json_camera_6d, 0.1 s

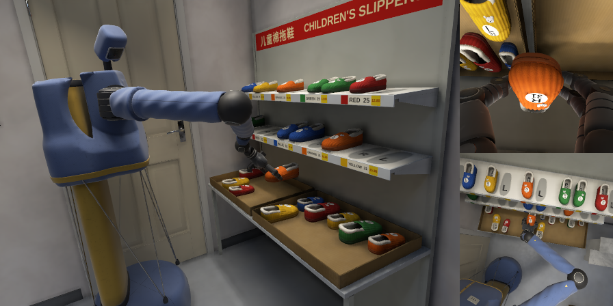R 244 119 1548, 69 60 40, -36 -21 91, 79, tips 0 -51 176, 15 50 178, -15 52 178. Base. Camera 729, -9 -96 -26
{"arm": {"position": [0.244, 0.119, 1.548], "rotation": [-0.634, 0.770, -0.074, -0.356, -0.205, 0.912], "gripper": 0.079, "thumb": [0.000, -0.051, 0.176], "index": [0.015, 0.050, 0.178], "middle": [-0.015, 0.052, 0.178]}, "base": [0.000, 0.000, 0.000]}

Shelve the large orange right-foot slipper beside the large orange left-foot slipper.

{"arm": {"position": [0.222, 0.106, 1.501], "rotation": [-0.632, 0.771, -0.080, -0.364, -0.205, 0.908], "gripper": 0.064, "thumb": [0.000, -0.032, 0.173], "index": [0.015, 0.035, 0.176], "middle": [-0.015, 0.037, 0.176]}, "base": [0.000, 0.000, 0.000]}
